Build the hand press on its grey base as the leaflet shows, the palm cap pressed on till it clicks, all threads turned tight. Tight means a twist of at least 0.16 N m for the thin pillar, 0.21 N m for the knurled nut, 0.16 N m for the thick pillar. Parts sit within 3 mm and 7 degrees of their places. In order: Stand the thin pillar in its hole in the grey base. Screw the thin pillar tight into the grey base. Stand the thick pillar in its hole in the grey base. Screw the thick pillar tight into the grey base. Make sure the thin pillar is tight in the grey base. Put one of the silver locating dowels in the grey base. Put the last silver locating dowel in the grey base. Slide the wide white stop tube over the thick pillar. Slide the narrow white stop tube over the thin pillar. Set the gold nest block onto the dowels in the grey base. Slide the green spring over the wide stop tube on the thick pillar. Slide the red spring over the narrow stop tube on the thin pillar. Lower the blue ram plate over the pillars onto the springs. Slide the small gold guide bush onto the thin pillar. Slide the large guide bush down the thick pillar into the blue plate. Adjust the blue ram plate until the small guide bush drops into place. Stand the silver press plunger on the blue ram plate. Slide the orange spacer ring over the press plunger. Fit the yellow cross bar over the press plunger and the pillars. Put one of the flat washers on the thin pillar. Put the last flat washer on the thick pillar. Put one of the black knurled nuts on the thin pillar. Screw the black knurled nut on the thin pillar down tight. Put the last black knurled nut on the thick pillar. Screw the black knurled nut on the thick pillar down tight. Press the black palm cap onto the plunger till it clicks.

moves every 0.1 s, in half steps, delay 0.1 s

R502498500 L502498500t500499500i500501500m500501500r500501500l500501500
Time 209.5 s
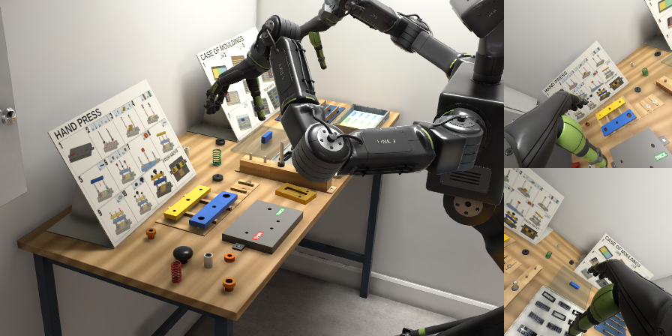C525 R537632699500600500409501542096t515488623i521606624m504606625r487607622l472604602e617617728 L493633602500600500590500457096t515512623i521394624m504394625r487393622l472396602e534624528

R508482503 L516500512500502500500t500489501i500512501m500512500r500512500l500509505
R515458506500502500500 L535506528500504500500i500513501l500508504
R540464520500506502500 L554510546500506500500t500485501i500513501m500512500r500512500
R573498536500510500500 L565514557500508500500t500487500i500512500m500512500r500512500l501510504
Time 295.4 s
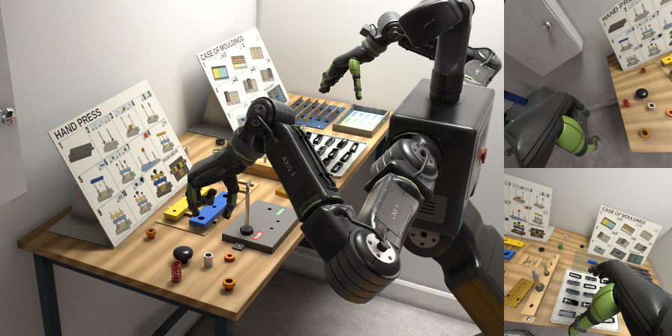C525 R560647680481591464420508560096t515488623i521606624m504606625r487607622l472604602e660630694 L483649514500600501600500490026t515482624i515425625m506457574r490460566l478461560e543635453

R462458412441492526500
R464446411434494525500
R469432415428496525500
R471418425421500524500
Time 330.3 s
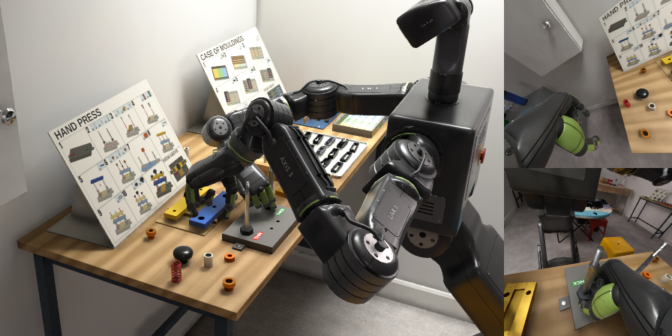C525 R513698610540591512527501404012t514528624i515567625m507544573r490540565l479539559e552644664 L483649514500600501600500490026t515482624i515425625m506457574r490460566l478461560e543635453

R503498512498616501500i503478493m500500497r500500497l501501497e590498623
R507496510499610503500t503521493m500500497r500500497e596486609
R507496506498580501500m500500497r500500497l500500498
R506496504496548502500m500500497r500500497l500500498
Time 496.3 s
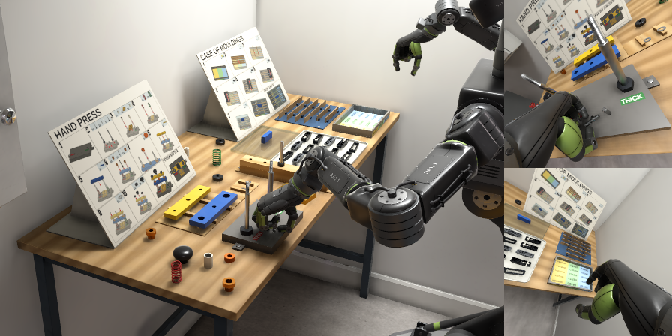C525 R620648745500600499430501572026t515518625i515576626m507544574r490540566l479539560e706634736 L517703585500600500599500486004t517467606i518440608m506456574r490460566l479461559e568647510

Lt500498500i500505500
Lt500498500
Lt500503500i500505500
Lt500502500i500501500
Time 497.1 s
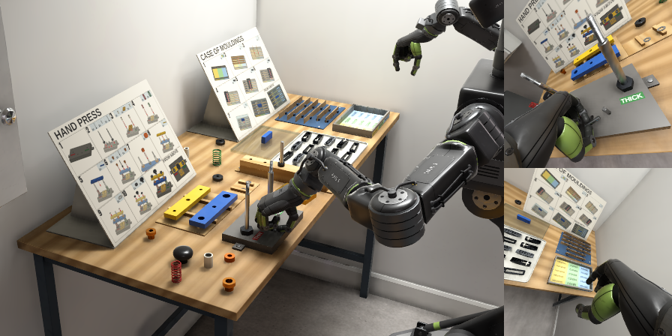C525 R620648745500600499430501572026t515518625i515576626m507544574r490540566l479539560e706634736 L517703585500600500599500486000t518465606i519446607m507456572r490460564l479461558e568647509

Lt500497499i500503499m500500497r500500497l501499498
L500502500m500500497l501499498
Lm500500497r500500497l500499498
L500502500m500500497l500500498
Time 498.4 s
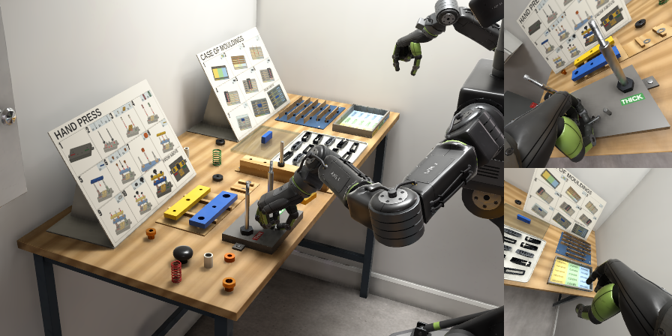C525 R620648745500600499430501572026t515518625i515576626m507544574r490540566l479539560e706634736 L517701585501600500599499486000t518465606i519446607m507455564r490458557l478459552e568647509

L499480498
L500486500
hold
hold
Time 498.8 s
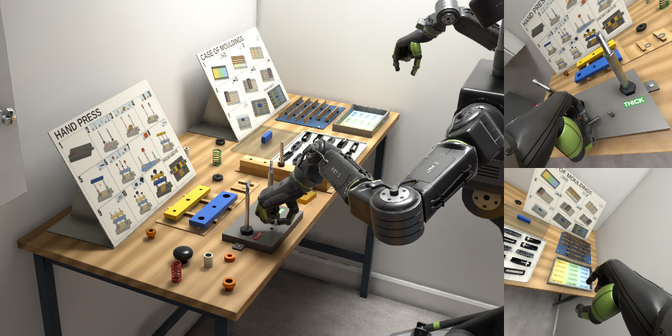C525 R620648745500600499430501572026t515518625i515576626m507544574r490540566l479539560e706634736 L517699585500600500599500486000t518465606i519446607m507455564r490458557l478459552e568646509

hold
L500470500500502500500t500495498i501506497
L501442502494504501500t500494498r500500499l500500499
L500440504470514508500m500500499
L499456512448526512500i501506496r500499499
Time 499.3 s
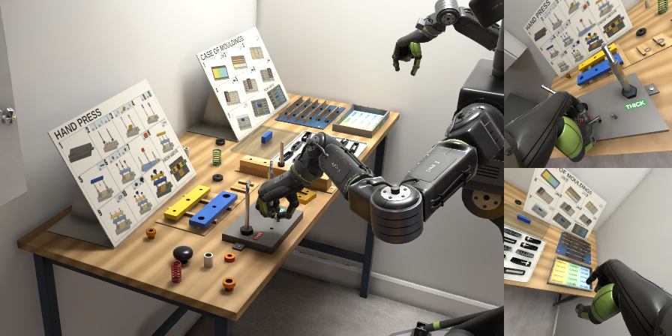C525 R620648745500600499430500572026t515518625i515576626m507544574r490540566l479539560e706634736 L517691585499600495599500484000t517464606i519446608m507455564r490458557l478458552e565645511

L498464514437530517500
L498466514436532520500
L501468511435532522500
L502468508437530526500e465498548
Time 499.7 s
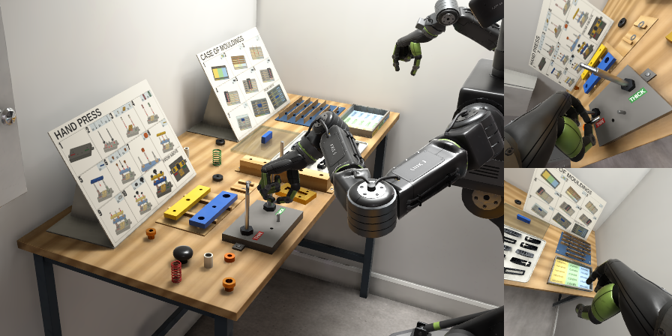C525 R620649745500600499430501572026t515518625i515576626m507544574r490540566l479539560e706634736 L516683586480587455592501461000t517464606i519446608m507455563r490457556l478458551e555649524

L502470508442530532500
L501472506444532536500
L502474504445532538500
L500472500447530541500
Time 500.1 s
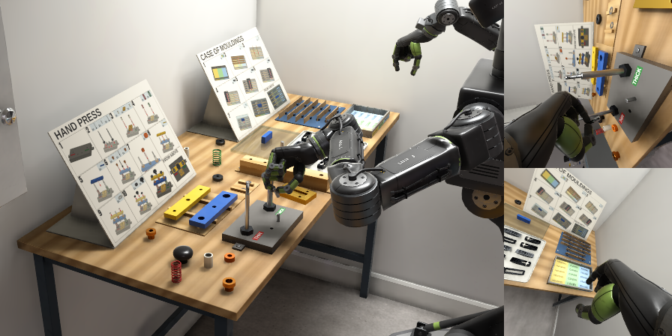C525 R620649745500600499430501572026t515518625i515576626m507544574r490540566l479539560e706634736 L515675587449553432580501440000t517464606i519446608m507455563r490457556l478458551e552649530

L499476498450530544500
L499484498455530544500
L499506498470520530500e507502488
L498524496485510516500
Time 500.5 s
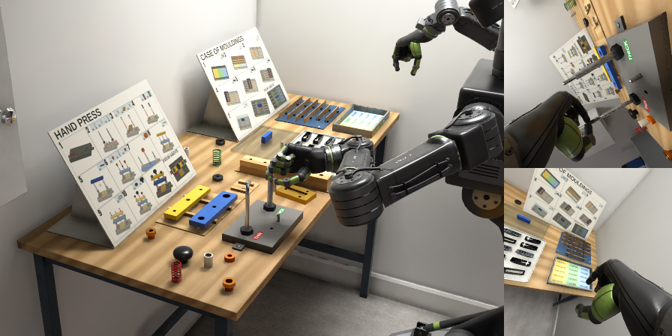C525 R620649745500600499430501572026t515518625i515576626m507544574r490540566l479539560e706634736 L514670588424509435565500424000t517464606i519446608m507455563r490457556l478458551e553649528

L497522499
L499512498
L500504500
hold
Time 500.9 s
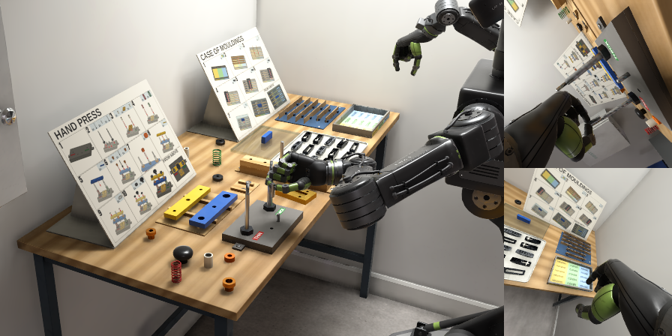C525 R620649745500600499430501572026t515518625i515576626m507544574r490540566l479539560e706634736 L514674588423504437563500422000t517464606i519446608m507455563r490457556l478458551e553650528

L499500498
hold
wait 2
L500514500501500502500i502507495
L500532500504500503500
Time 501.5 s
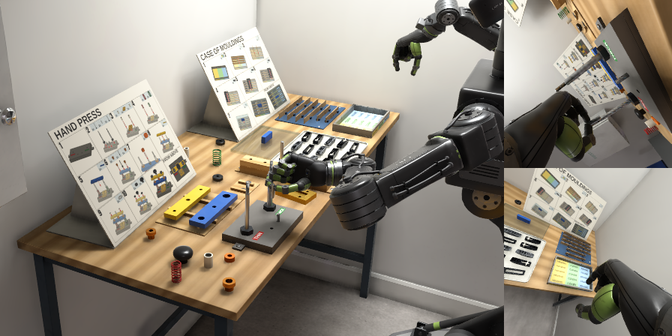C525 R620649745500600499430501572026t515518625i515576626m507544574r490540566l479539560e706634736 L513675588423504437563501423000t517464606i519446608m507455563r490457556l478458551e553651528

L500546500504500505500
L500554500504500505500
L500558500504500503500
L500556500e499520516
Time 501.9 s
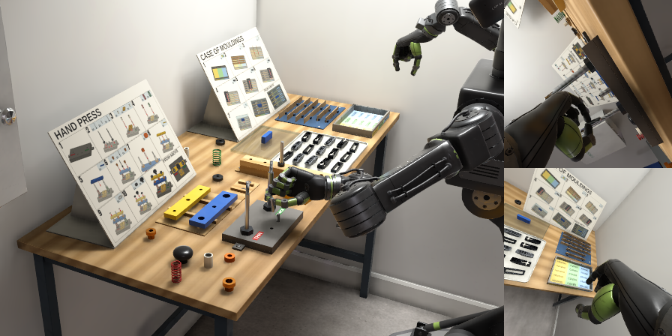C525 R620649745500600499430501572026t515518625i515576626m507544574r490540566l479539560e706634736 L514686588423503437563505423000t517464606i521447608m507455563r490457556l478458551e554657530

L502544499
L502530499
L500518500
hold
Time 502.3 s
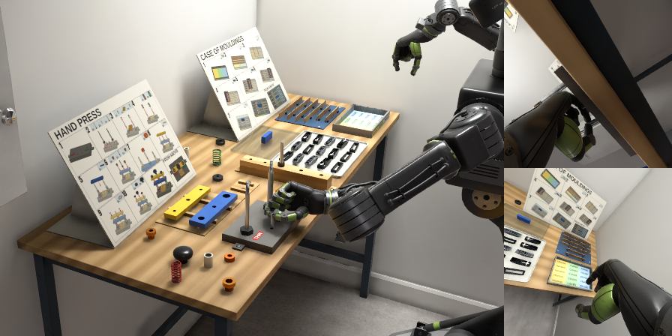C525 R620649745500600499430501572026t515518625i515576626m507544574r490540566l479539560e706634736 L514694588423503437563505423000t517464606i521447608m507455563r490457556l478458551e554659532

Lt501495499
L501500497
hold
hold
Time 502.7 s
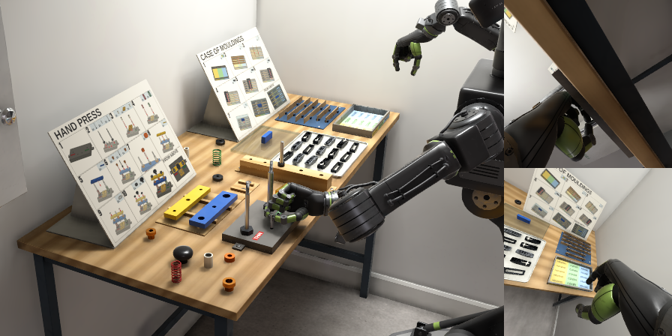C525 R620649745500600499430501572026t515518625i515576626m507544574r490540566l479539560e706634736 L514694588423504437563505423000t518464606i521447608m507455563r490457556l478458551e554660532

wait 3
L500500500
L500504500501498502500
hold
L499502498
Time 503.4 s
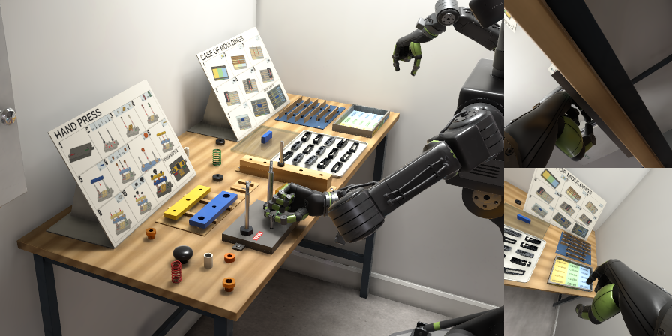C525 R620649745500600499430501572026t515518625i515576626m507544574r490540566l479539560e706634736 L514695588423503436564506423000t518464606i521447608m507455563r490457556l478458551e554660533

L499502498
hold
L500502500
L500504500
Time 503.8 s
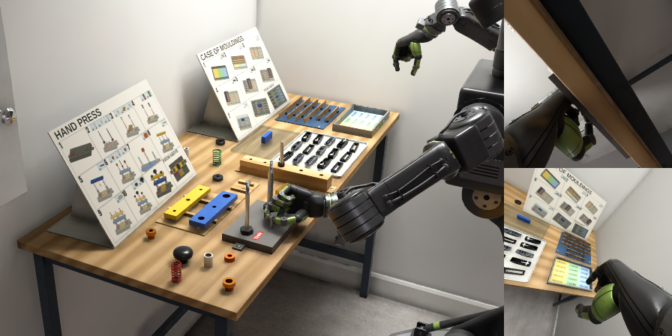C525 R620649745500600499430501572026t515518625i515576626m507544574r490540566l479539560e706634736 L514695588423503436564506423000t518464606i521447608m507455563r490457556l478458551e554661533

hold
L499502498
L499502498
L499504498
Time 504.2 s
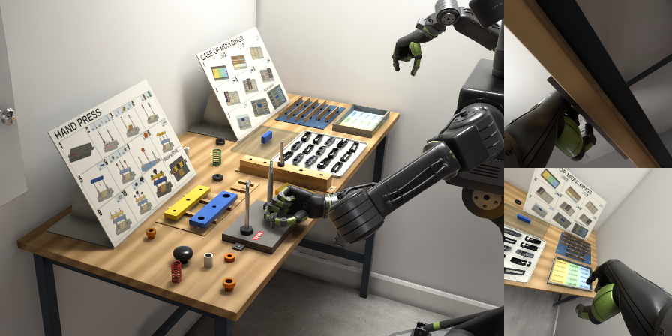C525 R620649745500600499430501572026t515518625i515576626m507544574r490540566l479539560e706634736 L514696588423503436564506423000t518464606i521447608m507455563r490457556l478458551e554661533

L500504500
L502504499
Lt502495498i500507495
hold
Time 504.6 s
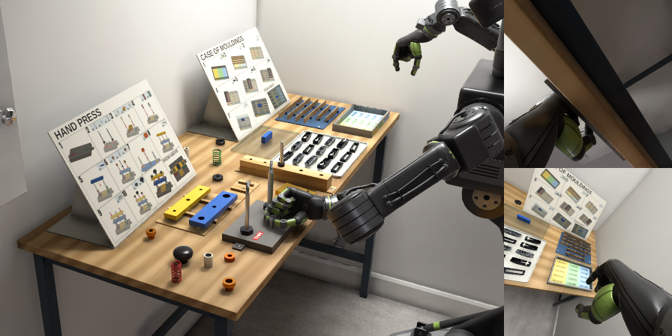C525 R620649745500600499430501572026t515518625i515576626m507544574r490540566l479539560e706634736 L514697588423503436564506423000t518464606i521447608m507455563r490457556l478458551e554661534

hold
Lt501498499i500504497
Lt499500500i501500500
Lt499502500i500498500
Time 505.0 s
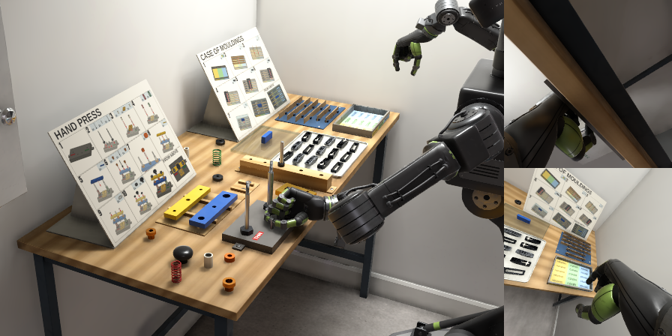C525 R620649745500600499430501572026t515518625i515576626m507544574r490540566l479539560e706634736 L514697588423503436564506423000t518464607i520447608m507455563r490457556l478458551e554661534

Lt499504500i500495500
Lt500509500i499489500m500501503r500501502l500501501
L499500498t500506501i498490500m500500506r500500504l500501504
Lt500502500i498494500m500500506r500501504l500501503
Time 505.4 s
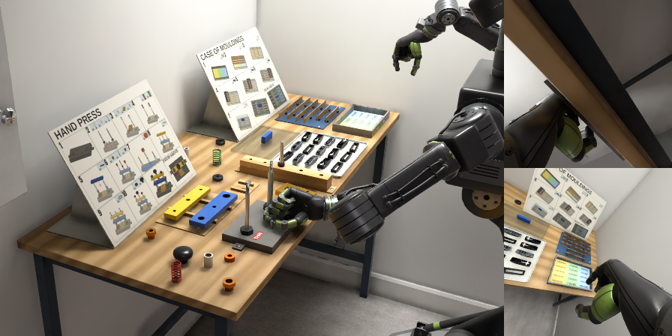C525 R620649745500600499430501572026t515518625i515576626m507544574r490540566l479539560e706634736 L514697588423503436564506423008t518470607i520439608m507456565r490457557l478459552e554661534

Lm500500506l501501505
Li499500500m499501505r500503504
Li499500500m499501504r500502504l500500503
Lr500501504l500500502
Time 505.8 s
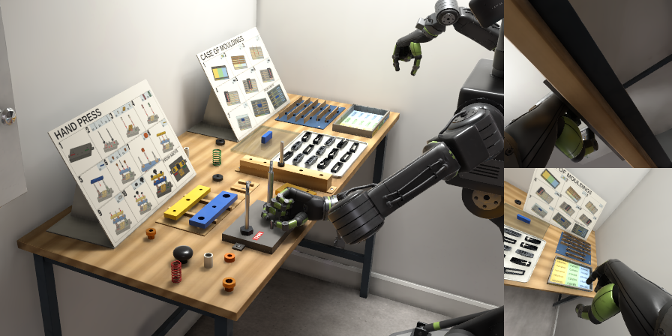C525 R620649745500600499430501572026t515518625i515576626m507544574r490540566l479539560e706634736 L514697588423503436564506423009t518470607i518435608m506457572r490459562l478460557e554661533

Lr500500502
L500496500m500500501r500500502
L500490500l501500501
L499486498
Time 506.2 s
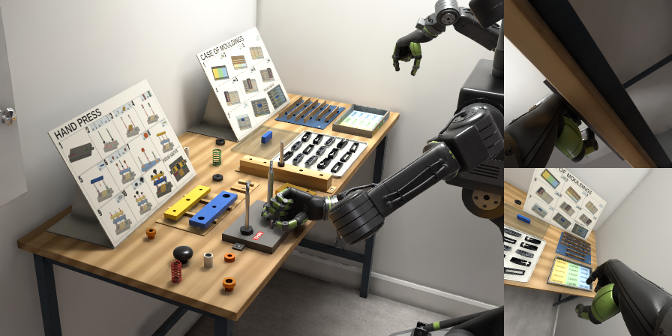C525 R620649745500600499430501572026t515518625i515576626m507544574r490540566l479539560e706634736 L514697588423503436564506423009t518470607i518435608m506457574r490460565l478460559e554661533

L501482497
L501478497l500501500
L499474498
L499466498
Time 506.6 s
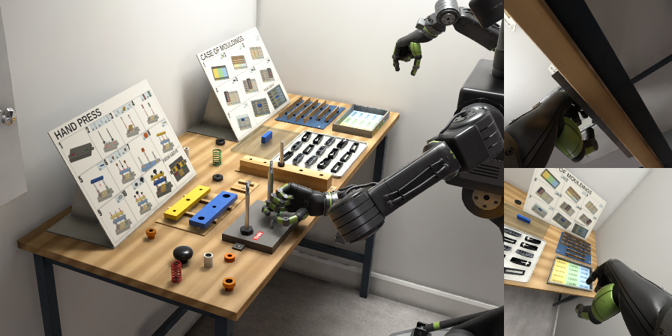C525 R620649745500600499430501572026t515518625i515576626m507544574r490540566l479539560e706634736 L514693588423503436564506423009t518470607i518435608m506457574r490460566l479461559e554659532

L500454500
L502442499
L501430497e494464487
L499432498
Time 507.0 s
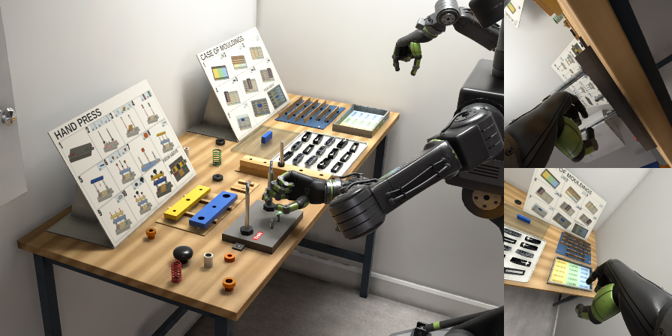C525 R620649745500600499430501572026t515518625i515576626m507544574r490540566l479539560e706634736 L514682588423503436564506423009t518470607i518435608m506457574r490460566l478461559e553654530

L500446500
L500468500
L499484498
L499494498
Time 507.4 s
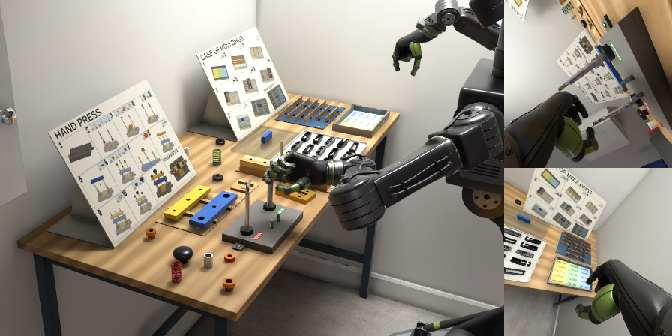C525 R620649745500600499430501572026t515518625i515576626m507544574r490540566l479539560e706634736 L514672588423503436564506423009t518470607i518435608m506457574r490460566l478461559e553651529

hold
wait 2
Lt500501501i500499502m500499501
Lt500507509i499491511m500499512
Lt501522517i500477517m499488533
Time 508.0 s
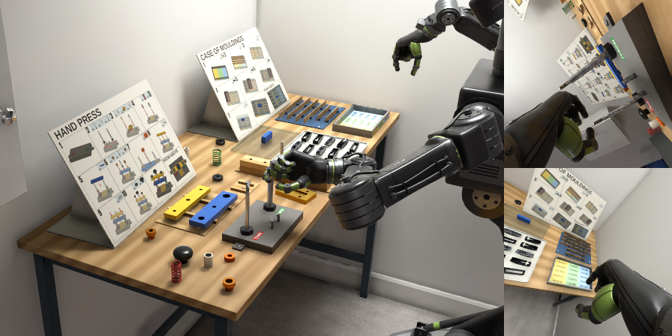C525 R620649745500600499430501572026t515518625i515576626m507544574r490540566l479539560e706634736 L514672588423503436564506423012t518472609i517432612m506457577r490460566l478461559e553651529

Lt500531516i503466514m499459547
Lt500531508i506470505m500445538
Lt498521501i506486500m501454517
Lt497511498i504494498m502472502
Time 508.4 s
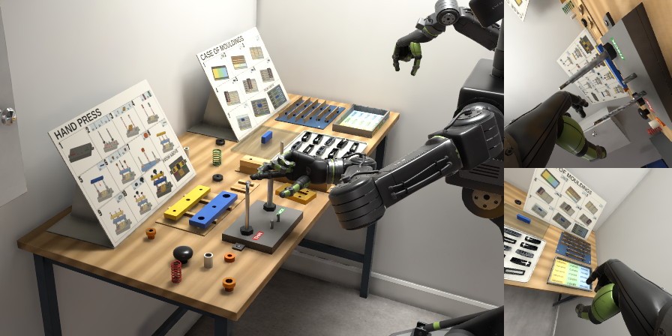C525 R620649745500600499430501572026t515518625i515576626m507544574r490540566l479539560e706634736 L514672588423503436564506423091t518507624i522396625m505406626r490460566l478461559e553651529

Lm501487499
hold
Li500497499m500498500
hold
hold
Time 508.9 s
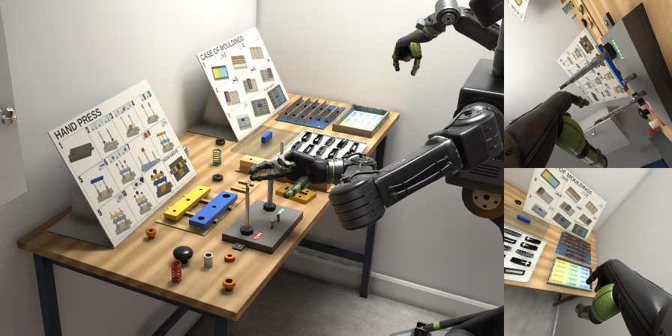C525 R620649745500600499430501572026t515518625i515576626m507544574r490540566l479539560e706634736 L514672588423503436564506423096t515512623i523397625m506394625r490460566l478461559e553651529

hold
hold
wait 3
L501466497t500490501i500506500m500506500
L498434496501498497500t500483501i500512500m500512500
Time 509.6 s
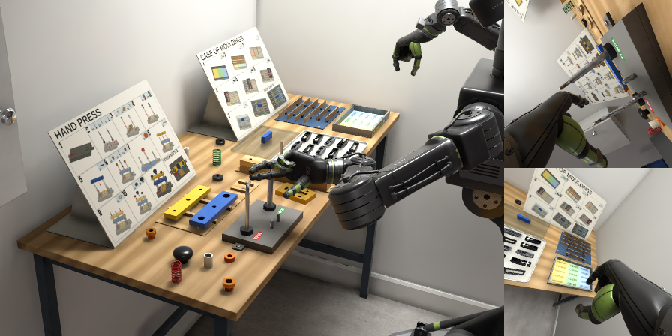C525 R620649745500600499430501572026t515518625i515576626m507544574r490540566l479539560e706634736 L514670588423503436564506423096t515510623i523397625m506395625r490460566l478461559e553650528

L489424490513490489500i500512500m500512500
L479436479525478479500t500487500i500512500m500512500
L471456472536466469500t500486500i500513500m500512500e488468508
L466474470543460464500t500485500i500513500m500512500
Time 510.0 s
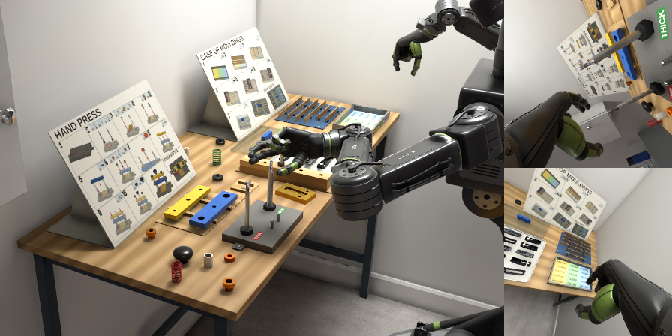C525 R620649745500600499430501572026t515518625i515576626m507544574r490540566l479539560e706634736 L510657584435524427576507435063t515491624i523414625m506411625r490460566l478461559e551643528

L462484467548458466500t500487500i500512500m500512500
L459488462551456468500t500497500i500510500m500512500
L458490458556456473500t500499500i500505500m500510500
L459490457558456478500t500499500i500503500m500505500
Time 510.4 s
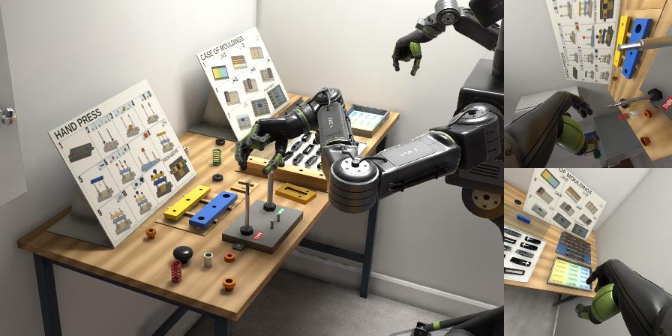C525 R620649745500600499430501572026t515518625i515576626m507544574r490540566l479539560e706634736 L502656577470563429594505466039t515481624i523427625m506426625r490460566l478461559e551641529

L460492455559456485500t500497500m500503500
L462492454559456489500t500499500
L462492454560458495500t501494499i500504499m500504499r500500498l501499499e517496472
L463494451560458500500t500498500i500501500m500501500r500499500l501500500e523494465
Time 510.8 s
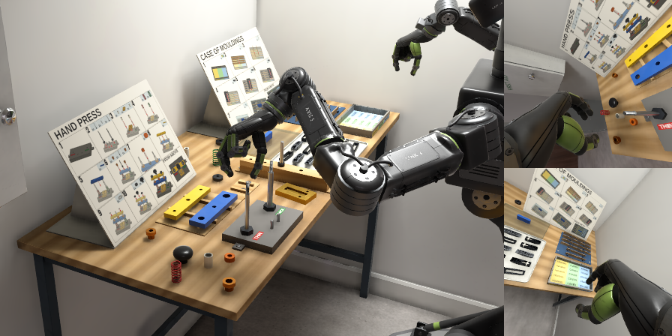C525 R620649745500600499430501572026t515518625i515576626m507544574r490540566l479539560e706634736 L495656568497591458600504500034t515478624i523429625m506429625r490460566l479461559e553640525

L465494450560456504500t500494499i500503500m500503499r500500499l500500499
L468496451558456510500t500502501i500498501m500498501r500500501l500500501
L470500452557456517500
L474506455555456522500
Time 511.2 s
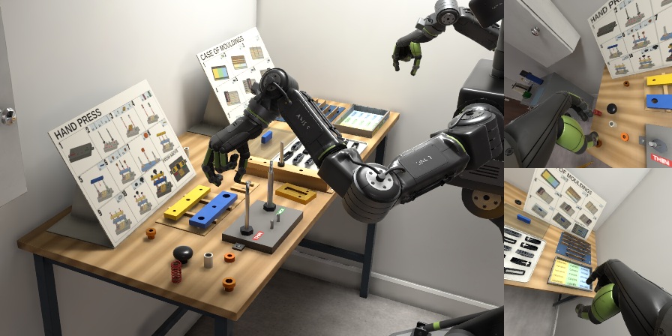C525 R620648745500600499430501572026t515518625i515576626m507544574r490540566l479539560e706634736 L487656560497600501594502534032t515476624i523429626m506429625r490460566l479461559e559640517

L478518459551458522500t500501500
L481536465543464519500
L484570477526480512500
L490602489509492505500
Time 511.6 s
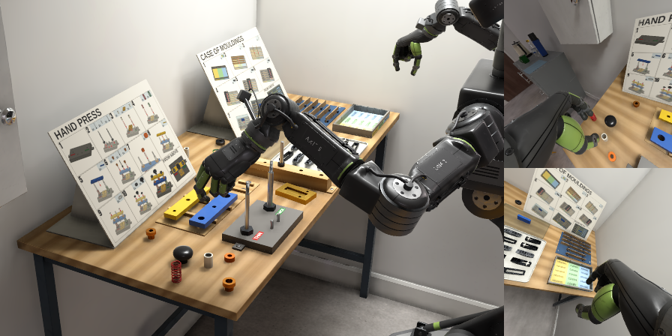C525 R620648745500600499430500572026t515518625i515576626m507544574r490540566l479539560e706634736 L482664553481594528583500556034t515477625i523428626m506429626r490460566l479461560e570640507

L495618498
L497616499
L500592500
L502564499
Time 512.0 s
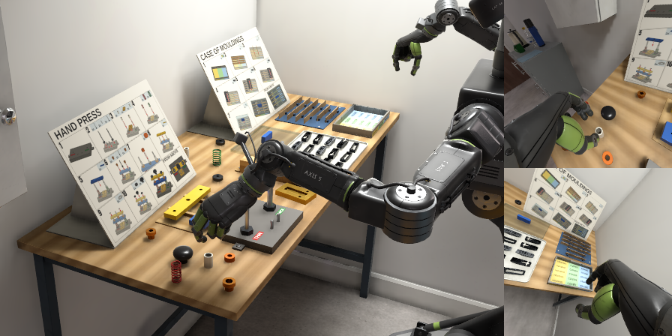C525 R620648745500600499430501572026t515518625i515576626m507544574r490540566l479539560e706634736 L482688553481594529582499557034t515477625i523428626m506429626r490460566l479461560e572643505

L500534500
L500516500
hold
hold
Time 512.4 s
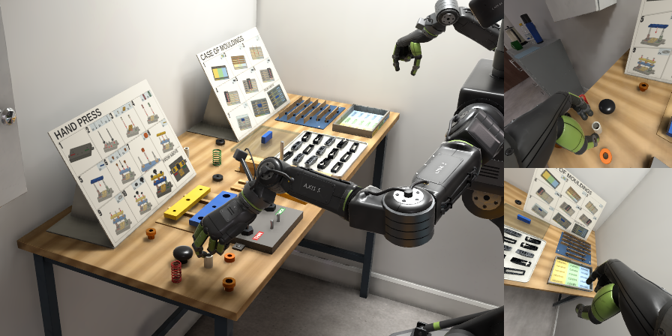C525 R620648745500600499430501572026t515518625i515576626m507544574r490540566l479539560e706634736 L482693553481594528582499557034t515477625i523428626m506429626r490460566l479461560e572644506

hold
L498506505
L495514509
L494524510
L495530507
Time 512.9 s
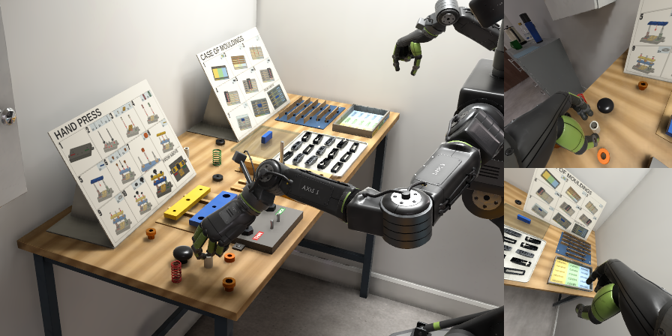C525 R620648745500600499430501572026t515518625i515576626m507544574r490540566l479539560e706634736 L481696554481594528582499557034t515477625i523428626m506429626r490460566l479461560e571646507

L497528504499500503500
L500520500
L502512499500500500500
hold
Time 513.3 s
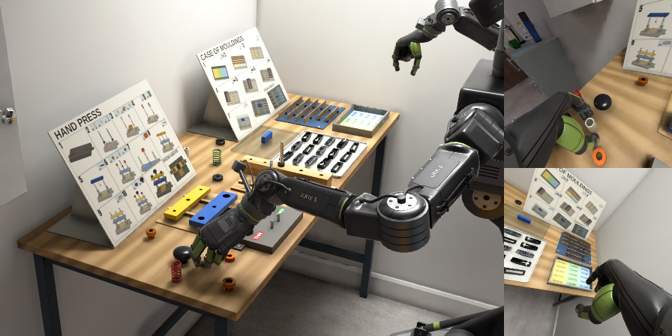C525 R620648745500600499430501572026t515518625i515576626m507544574r490540566l479539560e706634736 L481701555480594528582500557034t515477625i523428626m506429626r490460566l479461560e571648507

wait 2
Lt500495500i500506500m500506500
hold
Lt500495500i500506500m500506500
Lt500495500i500506500m500506500
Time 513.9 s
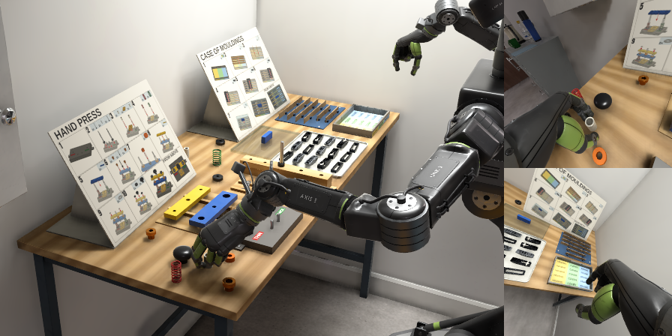C525 R620648745500600499430501572026t515518625i515576626m507544574r490540566l479539560e706634736 L481701555481594528582500557025t515473625i523434626m506434626r490460566l479461560e571648507

Lt500496500i500506500m500506500
Lt500496500i500507500m500506500
Lt500495500i500507500m500506500
Lt500499499i500503499m500502499
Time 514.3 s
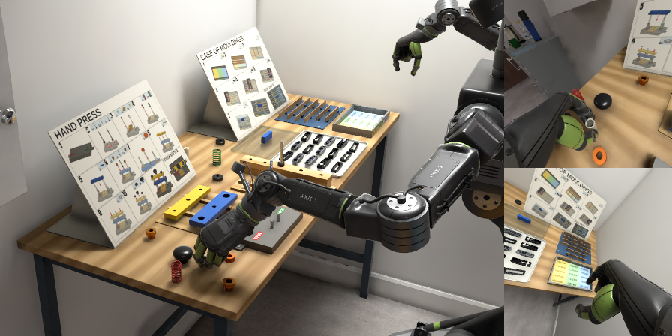C525 R620648745500600499430501572026t515518625i515576626m507544574r490540566l479539560e706634736 L481701555481594528582500557015t515470625i524440626m506440626r490460566l479461560e571648507

Lt500494498i500503498m500502498r500500499l500500499
Lt500489497i499504498m500504498r500500497l500500497
Ll501500497
Lr500500497
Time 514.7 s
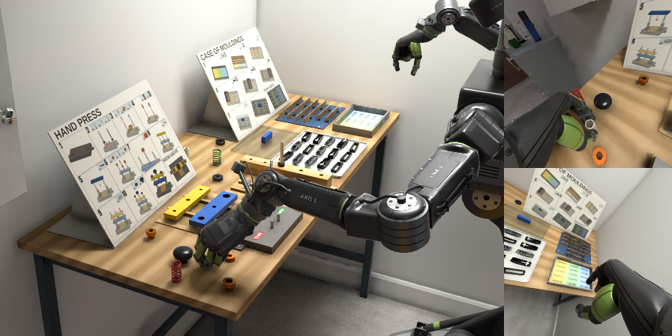C525 R620648745500600499430501572026t515518625i515576626m507544574r490540566l479539560e706634736 L481701555481594528582500557013t515469624i524441626m507441626r490460564l478461558e571648507

Lt501491498m499505498r500500497l501499498
Li499505498l501500498
Lr500500497l500500498
L500492500r500500497l500500498
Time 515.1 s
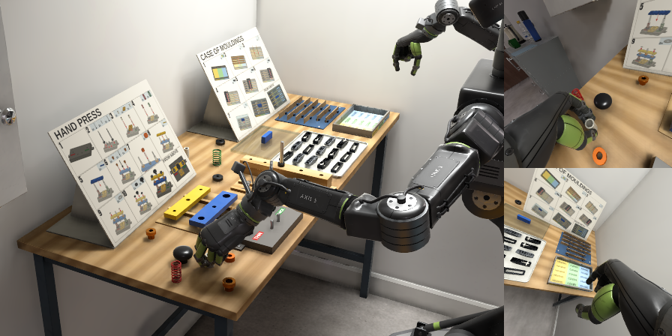C525 R620648745500600499430501572026t515518625i515576626m507544574r490540566l479539560e706634736 L481701555481594528582500557013t515469625i524441626m506441626r490460561l479460555e571648507

L501482502
L501468502m500504498r500499497l500499498
L500456500e500480496
L500434500
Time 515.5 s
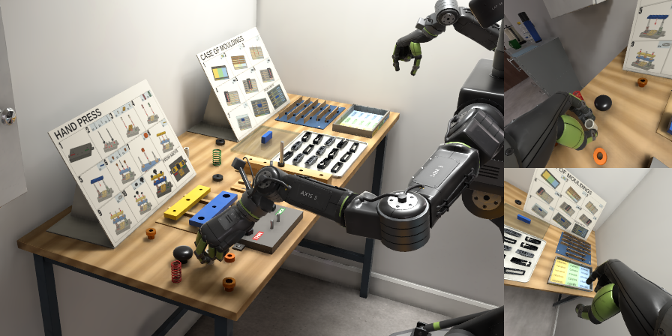C525 R620648745500600499430501572026t515518625i515576626m507544574r490540566l479539560e706634736 L481697555481594528583500557013t515469625i524441625m506441626r490460558l479460553e571646507

L502408499r500499499l500499499
L503390501
L504380505
L516390523r499499499
